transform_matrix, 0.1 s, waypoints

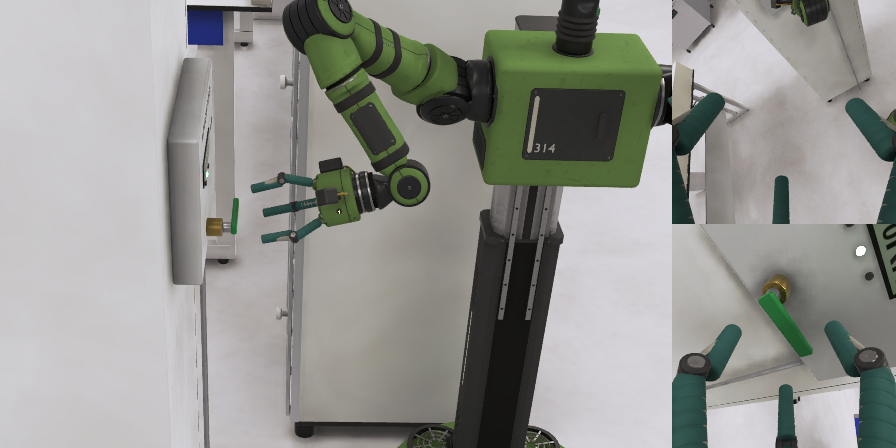R 305 -509 1146, 0 -97 -26, -1 -26 97, 77. L 404 69 1379, 6 -86 -51, -99 3 -17, 102. Camera 1785 -480 2052, -85 5 -53, 3 100 4
right matrix: 1.000 -0.012 0.001 0.305 -0.002 -0.257 -0.966 -0.509 0.012 0.966 -0.257 1.146; gripper: 0.077
left matrix: -0.157 -0.986 0.062 0.404 -0.514 0.028 -0.858 0.069 0.843 -0.167 -0.511 1.379; gripper: 0.102

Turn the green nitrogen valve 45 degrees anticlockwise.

right matrix: 1.000 -0.014 0.004 0.294 0.000 -0.261 -0.965 -0.542 0.014 0.965 -0.261 1.138; gripper: 0.061
left matrix: -0.158 -0.986 0.062 0.404 -0.514 0.028 -0.857 0.068 0.843 -0.167 -0.511 1.379
